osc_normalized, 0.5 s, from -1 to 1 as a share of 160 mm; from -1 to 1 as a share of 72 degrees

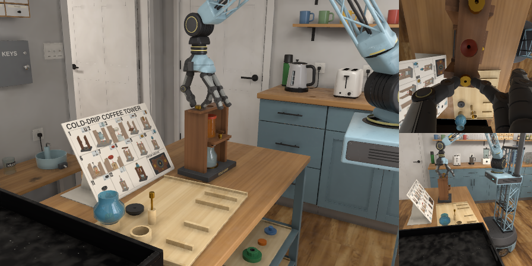R 703 88 1100, -1 1 -100, -100 6 1, 22, tips 0 -24 176, 30 108 170, 0 22 179, -30 106 171. Camera 104 1268 1358, 43 -86 -28, -89 -45 1

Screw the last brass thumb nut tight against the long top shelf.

[0.002, 0.001, 0.002, 0.001, 0.001, 0.050, 0.68, 0.000, -0.024, 0.007, 0.000, -0.029, 0.031, 0.000, 0.055, 0.020, 0.000, 0.000, 0.000]
